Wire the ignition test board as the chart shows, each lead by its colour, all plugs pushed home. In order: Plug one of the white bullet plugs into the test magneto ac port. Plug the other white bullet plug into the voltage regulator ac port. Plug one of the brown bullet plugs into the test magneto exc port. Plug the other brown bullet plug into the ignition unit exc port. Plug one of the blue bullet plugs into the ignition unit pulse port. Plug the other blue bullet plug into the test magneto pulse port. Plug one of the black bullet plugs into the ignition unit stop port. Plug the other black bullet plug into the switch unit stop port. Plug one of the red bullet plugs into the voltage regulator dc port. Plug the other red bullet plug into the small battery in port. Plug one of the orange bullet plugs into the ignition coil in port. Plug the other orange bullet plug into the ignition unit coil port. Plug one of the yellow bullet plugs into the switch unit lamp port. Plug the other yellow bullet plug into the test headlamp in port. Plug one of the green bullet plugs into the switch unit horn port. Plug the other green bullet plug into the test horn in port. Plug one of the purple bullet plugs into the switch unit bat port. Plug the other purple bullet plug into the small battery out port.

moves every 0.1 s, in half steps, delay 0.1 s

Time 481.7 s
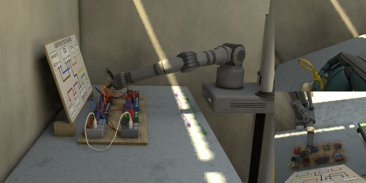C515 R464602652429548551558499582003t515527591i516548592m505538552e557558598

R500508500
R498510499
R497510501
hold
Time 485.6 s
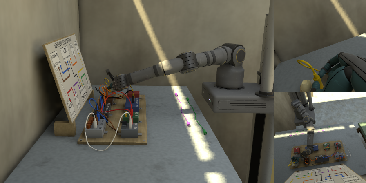C515 R464604651429548551558499582006t515525592i515550592m505538552e557559598

R528462482t499497499m500499505
R529430480m500500505
R525398483m500500505
R520378487m500500505
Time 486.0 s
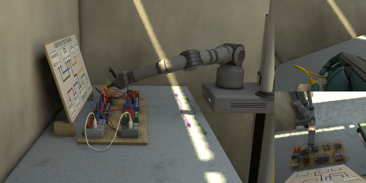C515 R467599649429548551558499582013t515521591i514557592m505537557e560555592

R518376490m500499504
R514390492
R513410494
R508440498
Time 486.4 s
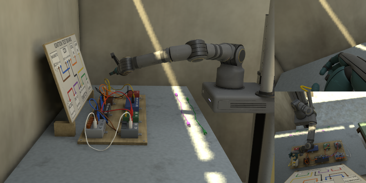C515 R470581647429548551558499582013t515521591i514557592m505536562e564543588

hold
hold
hold
R499498502
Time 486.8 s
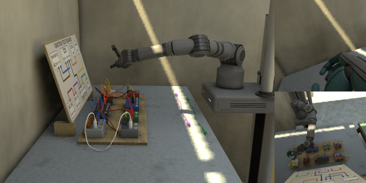C515 R471574646429548551558499582013t515521591i514557592m505536562e566539587

hold
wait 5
R521502478493502496500
R542506453485506493500
R566508426474510486500
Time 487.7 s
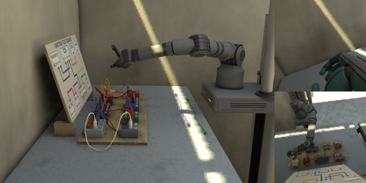C515 R471574646429549551558499581013t515521591i514557592m505536562e566539587

R580510408464512482500
R587510401456514477500
R589510398452516474500
R590512396451518473500
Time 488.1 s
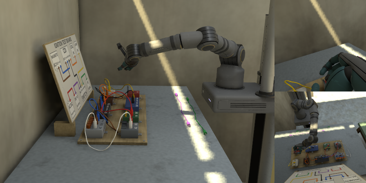C515 R484576631437564545563508577013t515521591i514557592m505536562e573531583

R590512396451518473500
R590512399451518473500
R591512397452516472500
R590512399452516472500
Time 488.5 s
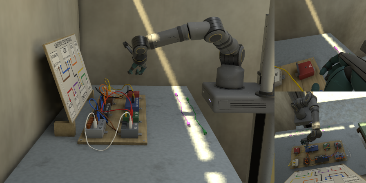C515 R498578615450581531571518568013t515521591i514557592m505536562e579522583

R590512399452516472500
R589512398451518473500
R589512398452518474500
R590514399452518474500
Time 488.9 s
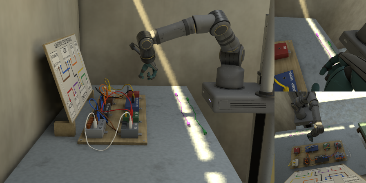C515 R512581599464592514579523556013t515521591i514557592m505536562e584515585

R590514399451516473500
R590514399451516473500
R589514400451516473500
R590514399451518473500
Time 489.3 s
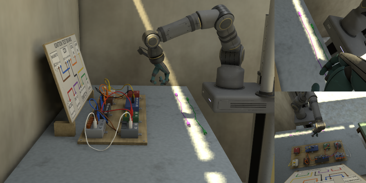C515 R526583583477597492587524543013t515521591i514557592m505536562e588510588

R590516399451518473500
R589516400451518473500
R589516400451516473500
R589518400451516473500
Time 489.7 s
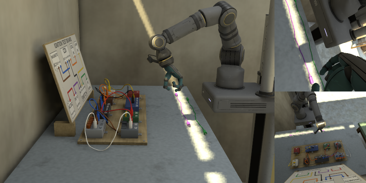C515 R538585569487595473592522531013t515521591i514557592m505536562e591506590

R591522401451516473500
R590530403452518474500
R587540404452518474500e504506490
R580558411452518474500e492520479
